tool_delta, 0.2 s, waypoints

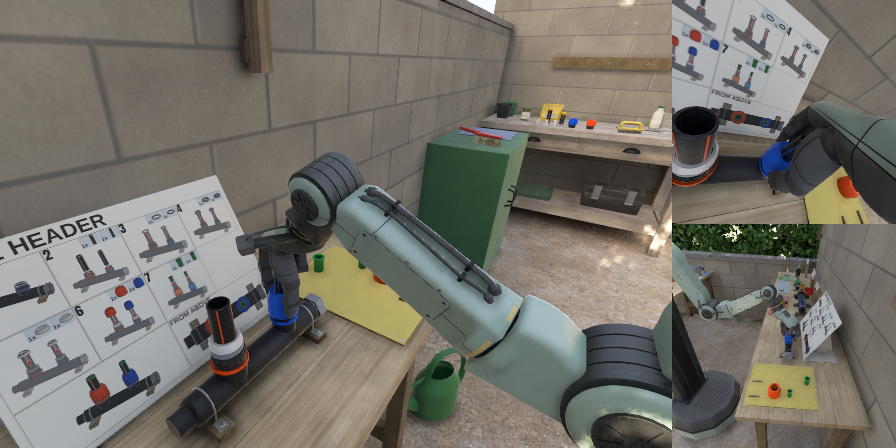R -84 366 479, -1 100 0, -46 0 89, 44, tips 19 24 149, 31 87 150, 8 87 150, -13 51 68. Base. Camera 475, 1 43 90, 100 -2 0

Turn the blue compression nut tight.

R499500500501500537486t501514498i499493499m500495498r500501500 B500500500
